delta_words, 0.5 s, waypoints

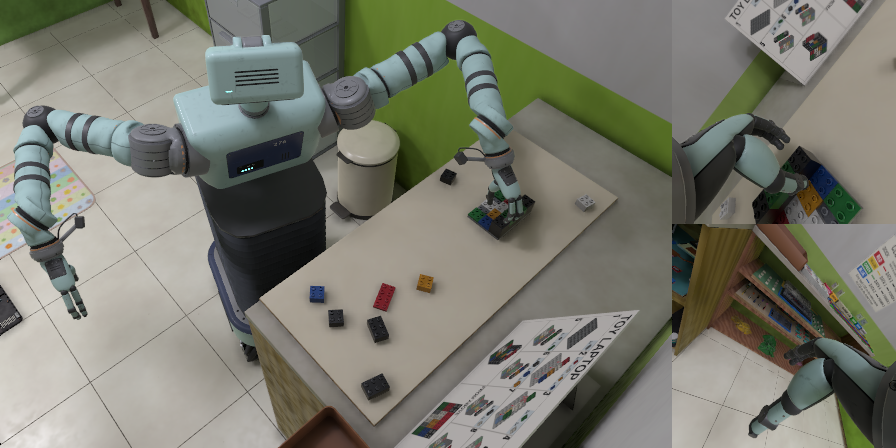R -576 1068 603, 0 100 0, 40 0 -91, 81, tips 13 -10 103, 18 89 104, 3 90 105. L 378 981 780, 0 100 0, -57 0 82, 47, tips 12 -10 105, 20 -69 105, 6 -69 106. Base. Camera 1892, 0 80 60, 100 0 0

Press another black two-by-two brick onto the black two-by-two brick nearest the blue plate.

R right 0 tipaway 0 L left 163 down 13 near 107 cw 12 open 1t500500500i500500500m500500500 B500500500
